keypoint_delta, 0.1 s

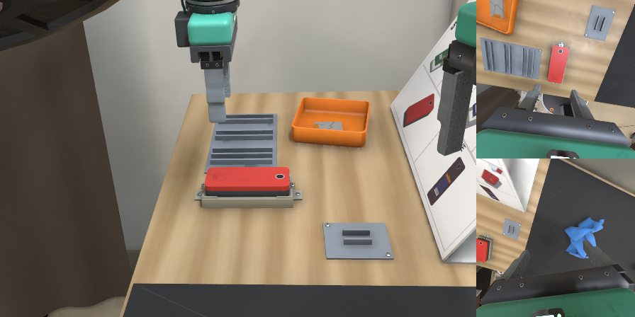R 198 238 369, 0 100 0, 47 0 -88, 110. L -38 302 664, 0 100 1, -6 1 -100, 62. Camera 452, -2 51 86, 100 5 0

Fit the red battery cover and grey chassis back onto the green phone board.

done
